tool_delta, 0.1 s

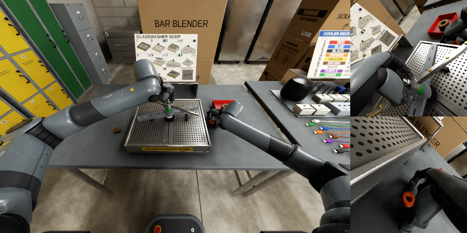R 237 555 502, 0 100 1, -15 -1 99, 26, tips 17 17 107, 27 75 109, 6 44 75, -13 40 67. L -35 365 460, 0 100 1, -45 1 -89, 24, tips 17 -25 123, 25 -67 124, 6 -64 124, -14 -43 57. Base. Head 0 45. Camera 554, 0 71 71, 100 0 0

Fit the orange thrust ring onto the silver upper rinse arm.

R500500502500500500493t500505500i500496500m500500500r500500500 L500500501499500500486t501498500i500501500m500501500r500500500 B500500500 E501500
